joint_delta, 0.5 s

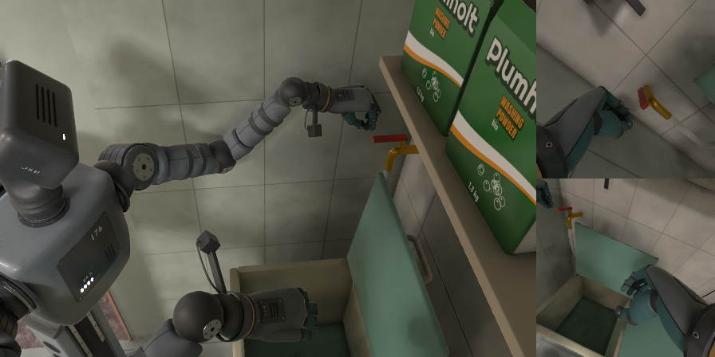R joints 94 29 -72 102 -98 65 -131, 452 62 1170, -10 34 -93, 84 53 10, 30, tips 15 25 124, 21 69 125, 4 69 125, -13 70 121, -28 72 109. L joints 23 53 33 98 27 -76 -1, 446 587 1163, 34 39 -85, -78 -40 -49, 0, tips 15 -41 124, 21 -51 126, 4 -49 125, -12 -51 122, -27 -53 109. Torso joints 786. Camera 585 -285 1881, -29 62 -73, 91 42 0

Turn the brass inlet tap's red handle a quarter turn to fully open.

R500501500501500500500499t500500500i501500500m500500500r500500500l501499500 L566483408485448508567501t501497499i499503499m500500500r500500500l499499500
